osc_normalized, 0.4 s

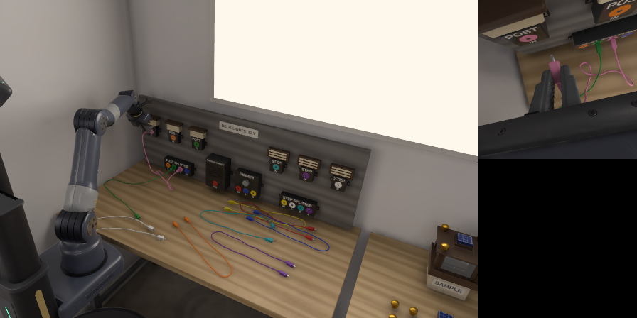R 675 197 275, 47 1 -88, 2 -100 0, 12. Base. Camera -563 -925 1037, 78 38 -49, 46 -89 4

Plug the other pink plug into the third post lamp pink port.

[0.035, -0.002, 0.004, -0.001, 0.003, -0.025, 1.00, 0.000, 0.000, 0.000]
